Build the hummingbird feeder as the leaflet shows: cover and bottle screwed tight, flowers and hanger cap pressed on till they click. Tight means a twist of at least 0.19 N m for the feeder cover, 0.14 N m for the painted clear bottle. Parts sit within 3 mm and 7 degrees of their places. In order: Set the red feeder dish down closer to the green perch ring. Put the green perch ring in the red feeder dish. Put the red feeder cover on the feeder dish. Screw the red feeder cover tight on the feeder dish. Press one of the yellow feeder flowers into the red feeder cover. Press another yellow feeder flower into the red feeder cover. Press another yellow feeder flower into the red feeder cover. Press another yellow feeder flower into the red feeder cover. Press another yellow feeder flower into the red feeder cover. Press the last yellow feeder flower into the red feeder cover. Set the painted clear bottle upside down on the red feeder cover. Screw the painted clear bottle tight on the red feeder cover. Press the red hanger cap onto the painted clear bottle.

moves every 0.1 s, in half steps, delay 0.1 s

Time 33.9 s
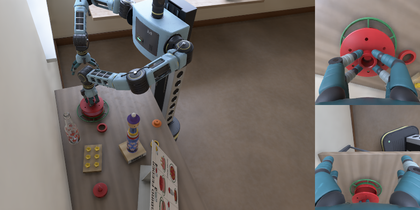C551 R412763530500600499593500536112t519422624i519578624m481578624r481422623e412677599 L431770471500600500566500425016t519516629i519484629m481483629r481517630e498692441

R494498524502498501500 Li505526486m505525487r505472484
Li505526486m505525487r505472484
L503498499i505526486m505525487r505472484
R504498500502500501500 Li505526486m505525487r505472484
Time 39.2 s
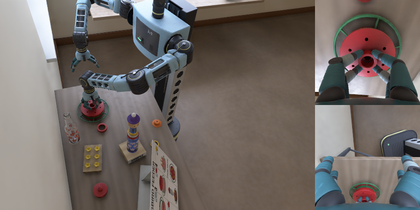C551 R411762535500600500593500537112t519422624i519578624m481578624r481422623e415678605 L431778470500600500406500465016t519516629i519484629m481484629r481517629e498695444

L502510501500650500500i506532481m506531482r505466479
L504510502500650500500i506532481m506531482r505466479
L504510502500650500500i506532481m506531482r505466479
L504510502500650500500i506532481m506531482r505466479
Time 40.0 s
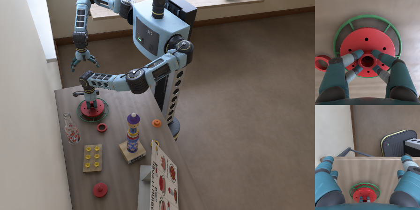C551 R411762535500600500593500537112t519422624i519578624m481578624r481422623e415678605 L431778470500600500485500599016t519516629i519484629m481483629r481517629e497695444

Li506532481m506531482r506466479
Li506532481m506531482r506466479
Li506532481m506531482r506466479
Lt498483493i506532481m506531482r506466479
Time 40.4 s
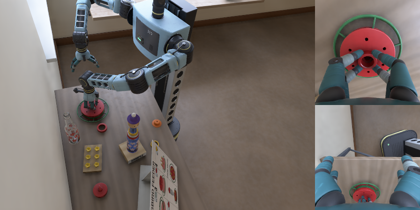C551 R411762535500600500593500537112t519422624i519578624m481578624r481422623e415678605 L431778470500600500515500599016t519516629i519484629m481483629r481517629e497695444

L504514500502512501500i506532481m506531482r506466479
L504518500502528501500i506532481m506531482r506466479
L504520502500546500500i506532481m506531482r506466479
L504520502500556500500t500480490r500468481
L504520502501562498500
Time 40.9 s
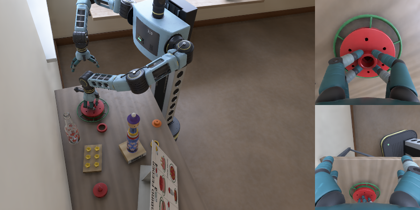C551 R411762535500600500593500537112t519422624i519578624m481578624r481422623e415678605 L431779470499600500527500596016t519516629i519484629m481483629r481517629e497695444

L504520500501564498500
L504520502501564498500
L504520502500564500500
L504520502500564500500
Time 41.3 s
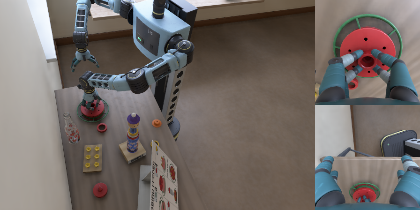C551 R411762535500600500593500537112t519422624i519578624m481578624r481422623e415678605 L431779470500600500560500580015t520515628i519483629m481484629r481517629e497695444

L504520502500564500500
L504520502501556498500
L504520502501542498500
L504520500501532498500
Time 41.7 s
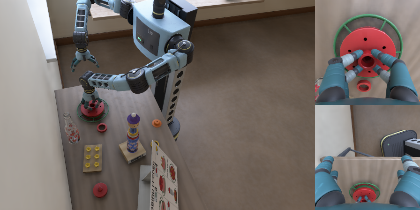C551 R411762535500600500593500537112t519422624i519578624m481578624r481422623e415678605 L431779470499600500584501554015t521515628i519483629m481484628r481517629e497695444

L501500498500498500500
hold
hold
hold
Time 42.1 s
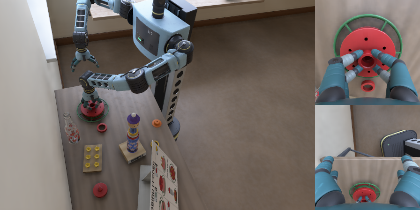C551 R411763535500600500593500537112t519422624i519578624m481578624r481422623e415678605 L431779470500600500587500550015t521515628i519483629m481484629r481517629e497694444

hold
L504498500
hold
hold
